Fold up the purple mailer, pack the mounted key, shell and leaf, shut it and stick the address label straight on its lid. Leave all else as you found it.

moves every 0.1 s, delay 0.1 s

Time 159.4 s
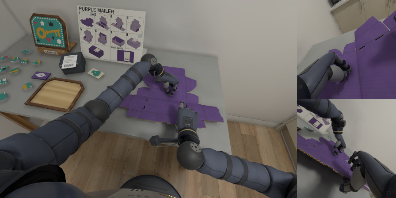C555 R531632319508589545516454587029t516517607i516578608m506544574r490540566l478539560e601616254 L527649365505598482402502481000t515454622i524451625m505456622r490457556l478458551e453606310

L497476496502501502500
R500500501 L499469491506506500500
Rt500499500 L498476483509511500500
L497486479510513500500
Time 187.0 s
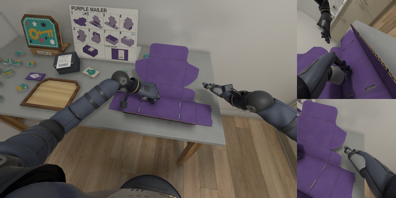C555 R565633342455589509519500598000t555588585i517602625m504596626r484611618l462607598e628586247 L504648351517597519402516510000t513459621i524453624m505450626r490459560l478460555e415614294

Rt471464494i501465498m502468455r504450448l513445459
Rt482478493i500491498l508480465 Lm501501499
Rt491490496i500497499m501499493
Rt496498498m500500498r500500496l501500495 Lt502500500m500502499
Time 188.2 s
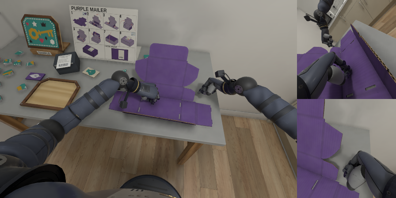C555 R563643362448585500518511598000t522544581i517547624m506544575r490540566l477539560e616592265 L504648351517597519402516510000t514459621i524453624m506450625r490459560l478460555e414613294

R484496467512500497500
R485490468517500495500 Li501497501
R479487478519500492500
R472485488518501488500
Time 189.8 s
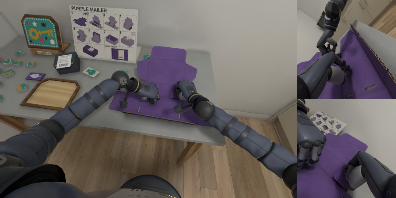C555 R533640363474583550487446583000t522544581i517549625m506544575r490540566l477539560e604609260 L504648351517597519402516510000t514459621i524453624m506450625r490459560l478460555e414614294

R514485477491513509500
R520490478490515511500i500499500e511499482 Li502496501
R524497483488512512500i500498499e516492485
R527505488485506512500e522483489
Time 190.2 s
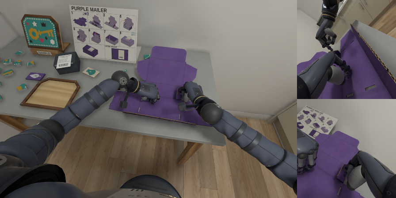C555 R539635353472585545508456589000t521544581i517550625m506544575r490540566l477539560e609609254 L504648351517597519402516510000t514459621i524453624m506450625r490459560l478460555e415614294

R521506493488502509500e518483493
R510503498i500499500
Ri500498500
Ri500499500
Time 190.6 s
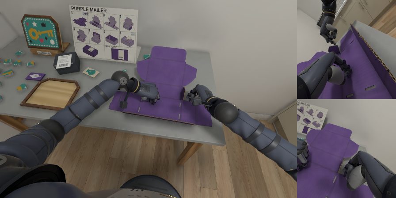C555 R547636349463587534518471594000t521544581i517548624m506544575r490540566l477539560e615603250 L504648351517597519402516510000t514459621i524453624m506450625r490459560l478460555e414614294

Ri500501500
hold
R505497492499499500500i500501500
R515491476499497499500i500502501
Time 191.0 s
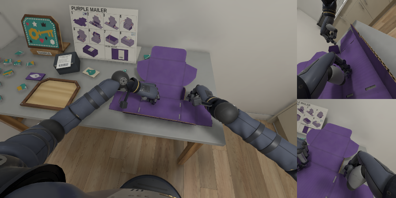C555 R547636349464587533518471594000t521544581i518546624m506544575r490540566l477539560e615603250 L504648351517597519402516510000t514459621i524453624m506450625r490459560l478460555e415614294

R517488462500496498500i500502501
R510489455500497498500
R500491454501498498500
R491494454501498497500e510489472
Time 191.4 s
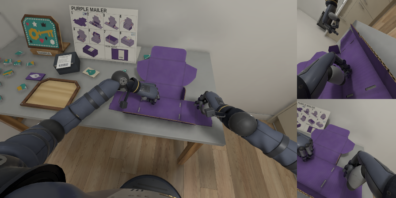C555 R553632333464588532514471595000t521544581i518547624m506544575r490540566l477539560e624596238 L504648351517597519402516510000t514459621i524453624m506450625r490459560l478460555e414614294

R487500455501499497500e506493475
R488509459502499498500
R491523472 Li501497501
R497538491500499499500
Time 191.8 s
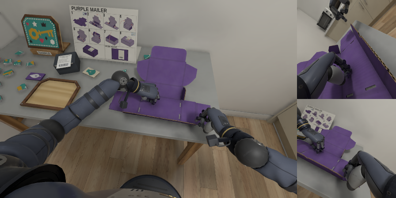C555 R549631313467588534511468594000t521544581i518547624m506544575r490540566l477539560e627593226 L504648351517597519402516510000t514459621i524453624m506450625r490459560l478460555e415614294

R501531514497498499500
R504507537493496500500
R496487546489494497500
R480482541486492491500i499501500e490499570
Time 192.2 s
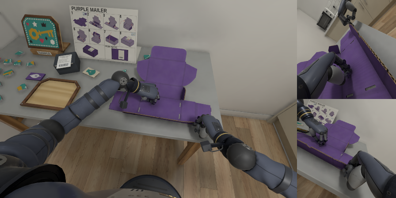C555 R549641317467590529507472596000t521544581i518547624m506544575r490540566l477539560e625597228 L504648351517597519402516510000t514459621i524453624m506450625r490459560l478460555e414614294

R464484524484492488500e479505572 Lt501499501i501497502
R454488505484494488500i499502501e468510564
R454498488485496491500i500499500e466514547
R460512476486499496500i500499500e470516528
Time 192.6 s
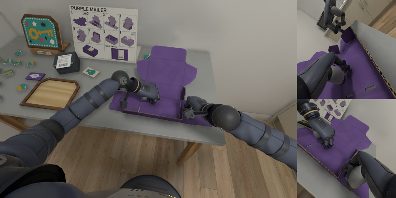C555 R536635326479598505494494600000t521544581i517548624m506544575r490540566l477539560e616598257 L504648351517597519402516510000t514459622i524453624m506450625r490459560l478460555e414613294

R473516478489500499500i500501500e479514513
R488509490
Lt501499499
Ri499503501
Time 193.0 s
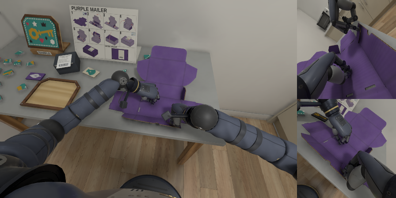C555 R524639317483598490493509599000t521544581i517547624m506544575r490540566l477539560e607604265 L504648351517597519402516510000t514459622i524453625m506450625r490459560l478460555e415614294

R505497507502500500500
R514489516505500500500i499504501 Lt501499500
R523486522508500501500i499502501
R529491521510500501500
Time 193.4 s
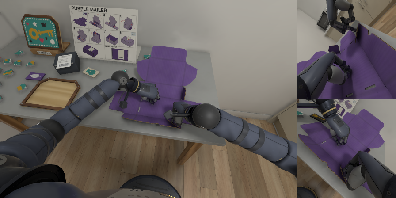C555 R527637320483598494493505600000t521544581i517548625m506544575r490540566l477539560e609602264 L504648351517597519402516510000t514459622i524453625m506450625r490459560l478460555e415614294

R533499515511502504500i500501500
R535506508511504508500i500499500
R528508502509504508500
R513505501i500499500
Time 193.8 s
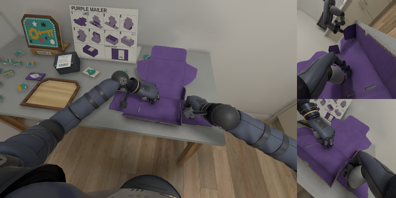C555 R541635327477597510496489599000t521544581i517549625m506544575r490540566l477539560e620597252 L504648351517597519402516510000t514460622i524453625m506450625r490459560l478460555e415614294

R502502502 Li502496501
R500501502500500500500
hold
hold
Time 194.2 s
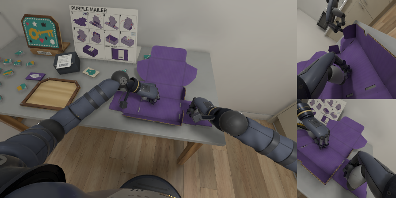C555 R544636327474595515498484599000t521544581i517548625m506544575r490540566l477539560e622597247 L504648351517597519402516510000t514459622i524453624m506450625r490459560l478460555e415613294

R500501502
R509498501500499500500
R527493498500497499500
R536490497500492498500
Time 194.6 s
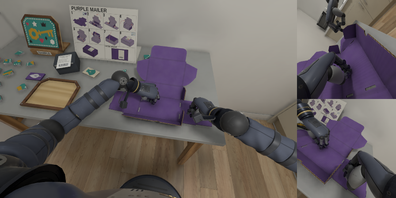C555 R546636327474595515497484599000t521544581i517548625m506544575r490540566l477539560e623595246 L504648351517597519402516510000t514459622i524453624m506450625r490459560l478460555e415614294

R533490500501484495500
R526491504502479494500
R521492506503478494500
R518493506503478493500
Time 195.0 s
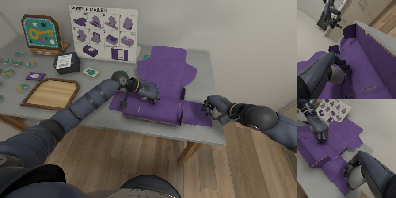C555 R559631326477597511475483595000t521544581i517548625m506544575r490540566l477539560e632580240 L504648351517597519402516510000t514459622i524453624m506450625r490459560l478460555e414614294

R517494506503478493500
R513495505502483495500
R506498504501492498500
Re501495502
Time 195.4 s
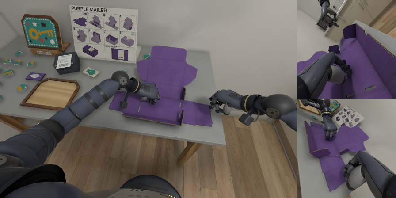C555 R567628328483598510446482582000t521544581i517548625m506544575r490540566l477539560e634572240 L504648351517597519402516510000t514459622i524453624m506450625r490459560l478460555e414614294

R499501501499499500500
hold
hold
hold
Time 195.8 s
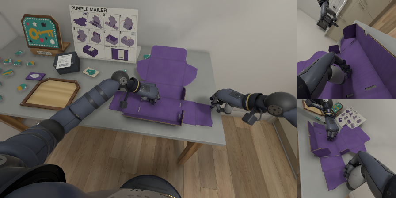C555 R567628328483598509445483582000t521544581i517548625m506544575r490540566l477539560e634571240 L504648351517597519402516510000t514459622i524453624m506450625r490459560l478460555e415614294

Rt500501502i500503501
R500501502t499499518i498517504
Rt496481538i497537504
Rt495458541i498543501l501500500
Rt495448525i500540496
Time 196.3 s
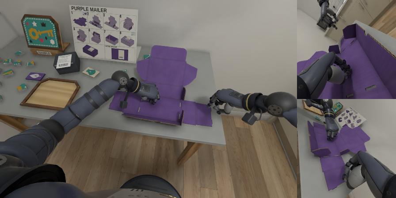C555 R567628328483598509445483582006t519537608i515573629m506544575r490540566l477539560e634571240 L504648351517597519402516510000t514459622i524453624m506450625r490459560l478460555e415614294

Rt498463507i501525495
Rt499481498
Rt499492498
hold
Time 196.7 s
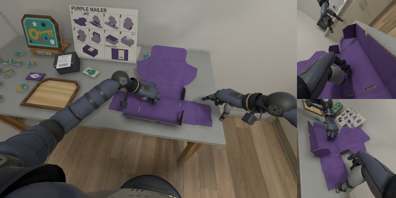C555 R567628328483598509445483582069t515490624i515604624m506544575r490540566l478539560e634571241 L504648351517597519402516510000t514459622i524453624m506450625r490459560l478460555e414614294

hold
R504505505501490499500t500506501i500494501
R507510509502479497500t500511501i499488501
R508512512503475497500t500513501i499488501
R508513511503475498500t500511498i500493499
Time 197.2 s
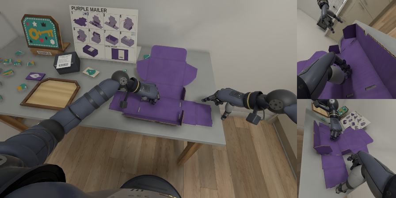C555 R569630330484598508433483572061t515494624i515597626m506544575r490540566l478539560e634572243 L504648351517597519402516510000t514459622i524453624m506450625r490459560l478460555e415614294

R507516509503475498500t500511492i500493490
R505521508502474498500t500513484i500491486
R503529506501474498500t501510484i501490483 Li501497501
R501534504500476498500t500507498i501494498m500500499r500500499l501500499
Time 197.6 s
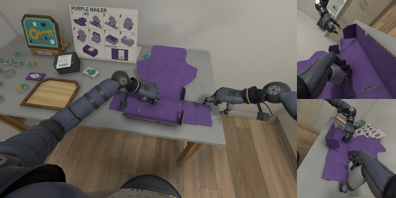C555 R572637333484599506410483540038t515510617i515583618m506544575r490540566l478539560e629579251 L504648351517597519402516510000t514459622i524453624m506450625r490459560l478460555e414614294

R500523502500485498500t500501498i500499497r501500500
Rt499504499i500496499r500500499
Rt501512495i502488494m500500497r500501498l500500498
Rt500499497i500500497m500500501r500500501l500500501
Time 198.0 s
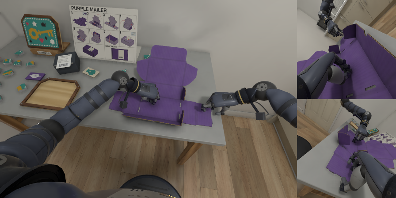C555 R572646333485599503403485518027t516518609i516576610m506544574r490540565l479539559e624584258 L504648351517597519402516510000t514459622i524453624m506450625r490459560l478460555e415614294

Rt501503498i501497497m500499500r500501500l500500499
Rt500493499i499507499m500500502r500500502l500500501
R500501502
hold
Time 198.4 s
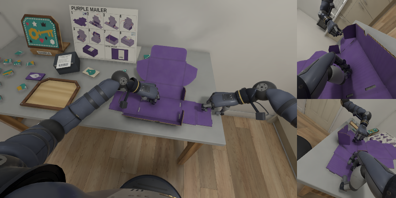C555 R572646333485599503403485519023t516520607i517573607m506543574r490540565l478539559e624584258 L504648351517597519402516510000t514459622i524453624m506450625r490459560l478460555e415614294

hold
hold
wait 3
R498511502
R496519502
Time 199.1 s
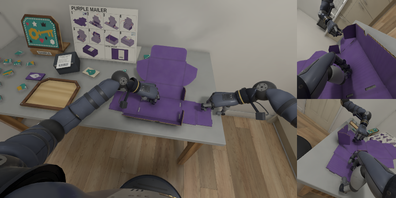C555 R572646333485599503403485519030t516516607i516578607m506544574r490540566l478539560e624584258 L504648351517597519402516510000t514459622i524453624m506450625r490459560l478460555e414614294

R495518502
R496512502
R498507502
hold
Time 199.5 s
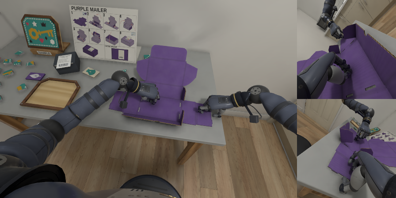C555 R571652334485599503403485519030t516516607i516578607m506544574r490540566l478539560e622587259 L504648351517597519402516510000t514459622i524453624m506450625r490459560l478460555e414614294

R497502502
R494502503
R492502503
R492502502
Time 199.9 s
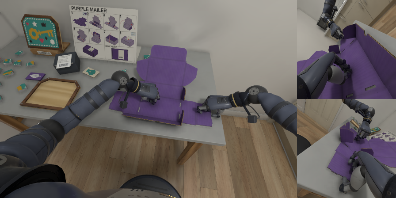C555 R569652334485599503403485519030t516516607i516578607m506544574r490540566l478539560e622588260 L504648351517597519402516510000t514459622i524453624m506450625r490459560l478460555e414614294

R492502502500500501500t499501500
R494501502500500502500
R496497502501500507500t499503499
R497492501502500513500e501503494 Li502496502
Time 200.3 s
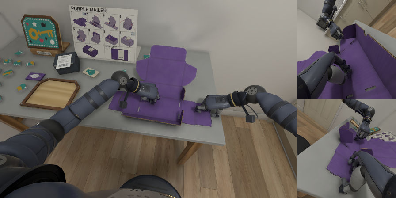C555 R568652335485599503403485519032t516514608i516578607m506544574r490540566l478539560e621588260 L503648351517597519402515510000t514460622i524454624m506450625r490459560l478460555e414614294

R498489501502499516500t499504498
R498488501503499517500 Lt503486495i500501500m499507496
R496489502503500517500t499504498 Lt505473488i498506497m498513492l501500499
R495488502503500517500 Lt506467483i497509495m498515490r500499498l500499498
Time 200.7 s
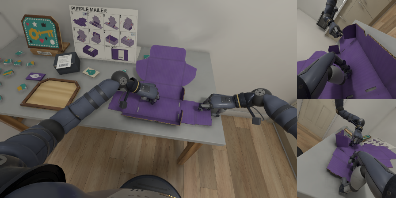C555 R568648334465593507408464518031t516515608i516578607m506544574r490540566l478539560e621590257 L503649351517597519402515510000t513460622i523456623m506451625r490459560l478460555e414613294

R493486503503500516500 Lt506469484m498515490r500499497
R491484503503500514500 Li498508495l500499498
R488485504502499510500 Li501509495r500499498l500499498
R486486504501499507500 L499511501t509470484r500499498
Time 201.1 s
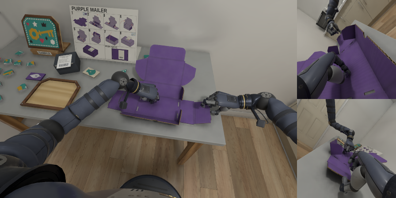C555 R565640335444582512420443516028t515517606i516578607m506544574r490540566l478539560e620595255 L503649351517597519402515510000t510456621i518457622m506450625r490458558l478459552e414614294

R482488505 Lt509470485i500510495
R481491505 Lt508475487i500508497m498515491r500499498l500499499
R486496503t500499500 Lt506483492i501503499m498511494r500499498l500499498
R494501502499500500500t500498501 Lt506492496i503499501m498507496r499499498
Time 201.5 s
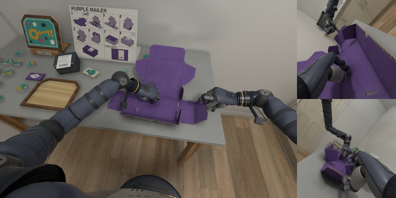C555 R560635336440579512422439515027t516519606i516578607m506544574r490540566l478539560e620595255 L503649351517597520402515510000t511454621i520457622m506449626r490457556l478458551e414614294

R500504502498500492500t501497501e506489503 Lt505500499i506495502m500503498r499499498l500499498
R503506501497500484500 Lt504505500i504493503m503499500r499500500l501500500
R508511499497499488500t500497501 Lr500501503l501502502
R514516497498500494500 Li504491504r500502504l501502504
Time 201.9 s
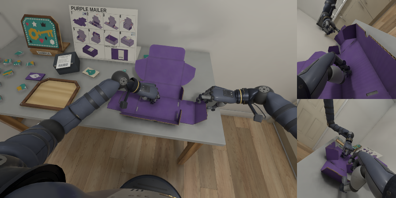C555 R560635336451586510415450517029t516517607i516578607m506544574r490540566l478539560e622590256 L503649351517597520402515510000t512457621i522458622m505449626r489456554l477457549e414614294

R515520498498500492500t500499500 Lt503502501r500502504l501502504
R513521498498500487500 Lt502502501r500501503l501501503
R513519499496500481500t500501500 Lm501501500
R515516498495500477500 Lr500500501
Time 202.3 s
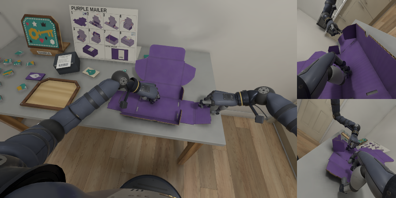C555 R566644334464593507409463518030t516515607i516578607m506544574r490540566l478539560e622589256 L503649351517597520402515510000t512458621i522458623m505448626r490459559l478459553e414613294

R511508499497500484500 Li505491503r500500501
Li505491503m500502499l500500501
Lt502502500
hold
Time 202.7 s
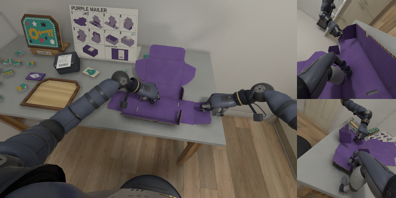C555 R572648333485599503403485519029t516516607i516578607m506544574r490540566l478539560e624585258 L504648351517597520402515510000t512458621i523457622m506449626r490459560l478460554e415613294

Li505490504l501500500
hold
Lt501502501
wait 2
R493501503500500501500
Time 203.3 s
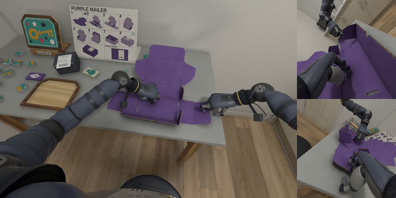C555 R572648333485599503403485519029t516516607i516578607m506544574r490540566l478539560e624585258 L504648351517597520402515510000t512459620i523457623m506449626r490458560l479460555e415613294

R486502505501500503500
R484504505501500507500 Lt501502500m500502499
R485504504502500511500e495509501
R487501503503501515500
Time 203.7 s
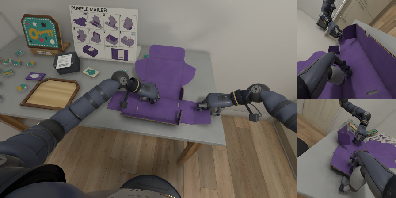C555 R567648335480598504404479519029t516516607i516578607m506544574r490540566l478539560e622588259 L504648351517597520402515510000t512459620i523457623m506449626r490458560l479460555e415613294

R490498504504501517500
R490498503504501518500
R490498503504502518500
R490498503504502518500
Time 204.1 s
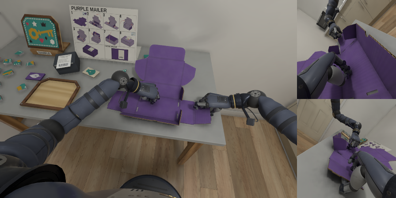C555 R561648336456589510412455518029t516516607i516578607m506544574r490540566l478539560e619594257 L504648351517597520402515510000t512460620i523457623m506450625r490458560l479460555e414613294

R490495503503501517500
R493484503502501510500 Li505490504
R494472503e508490498 Lm500502499
R490466503499500497500
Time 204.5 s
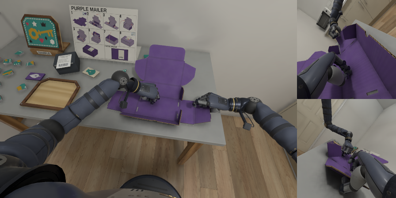C555 R556643337438577515425436517030t516516607i516578607m506544574r490540566l478539560e616600255 L504648351517597520402515510000t512460620i523457623m506450625r490458560l479460555e414613294

R484467504498500494500
R478471506498500493500t500500499
R473475507498500492500
R469480507498500492500t499500499
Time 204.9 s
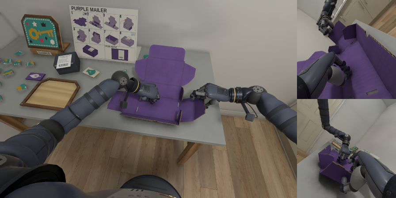C555 R550629338443581514421442519030t516516607i516578607m506544574r490540566l478539560e620593257 L503649351517597520402515510000t512460620i523457623m506450625r490458560l479460555e414613294

R467484508498500492500e497486521
R465490508498500493500e493488524
R466494508498500495500t499501499r500499499e490492523
R479498506r500499498
